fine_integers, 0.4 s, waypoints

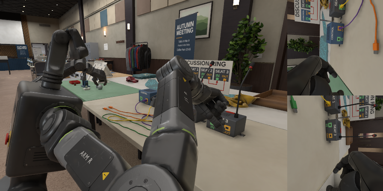R 471 -437 164, 31 -60 -74, 89 46 0, 18, tips 15 24 124, 15 71 126, 6 43 74, -10 40 66, -21 39 60. L 466 442 160, 30 60 -75, -90 45 0, 19, tips 15 -23 124, 16 -71 125, 6 -43 74, -10 -40 66, -22 -39 60. Base. Camera 16 -659 365, 58 77 -24, 80 -60 0
47125,-43662,16367,12803,21059,-4946,1843,1532,2354,12415,1499,7084,12553,602,4310,7360,-985,4008,6587,-2126,3900,5961,46562,44176,16016,-13028,21064,4992,1901,1491,-2307,12410,1551,-7077,12511,605,-4339,7433,-982,-4020,6584,-2160,-3890,5962,0,0,0

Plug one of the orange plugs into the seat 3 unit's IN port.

47164,-43942,16367,12811,21068,-4924,1820,1502,2275,12415,1532,7139,12476,624,4339,7300,-990,3963,6558,-2181,3952,5901,46602,43896,16216,-13026,21059,4994,1957,1455,-2240,12408,1509,-7084,12506,665,-4414,7347,-985,-4031,6527,-2099,-3945,5877,-895,-6558,23
